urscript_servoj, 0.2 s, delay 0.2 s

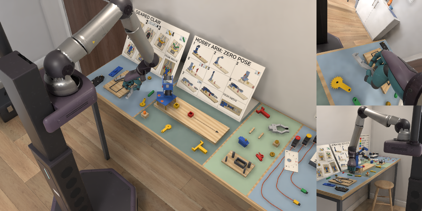R joints 1 73 -7 86 -136 -56 16, 447 44 46, 0 0 -100, -55 84 0, 3, tips 18 34 106, 18 59 108, 7 45 62, -10 43 56, -22 42 51. Torso joints 863. Base. Camera -392 -955 1248, 50 48 -72, 67 -74 -3
servoj([0.0089, 1.2806, -0.1147, 1.4976, -2.3654, -0.9697, 0.2759])
rq_move(247)
set_thumb([0.018, 0.034, 0.106])
set_index([0.018, 0.059, 0.108])
set_middle([0.007, 0.045, 0.062])
set_ring([-0.010, 0.043, 0.056])
set_little([-0.022, 0.042, 0.051])
set_torso([0.863])
set_base([0.000, 0.000, 0.0000])

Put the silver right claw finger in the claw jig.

servoj([-0.1349, 1.3437, -0.1252, 1.2217, -2.3786, -1.1084, 0.4996])
rq_move(255)
set_thumb([0.018, 0.038, 0.104])
set_index([0.019, 0.054, 0.105])
set_ring([-0.010, 0.044, 0.055])
set_little([-0.021, 0.041, 0.052])
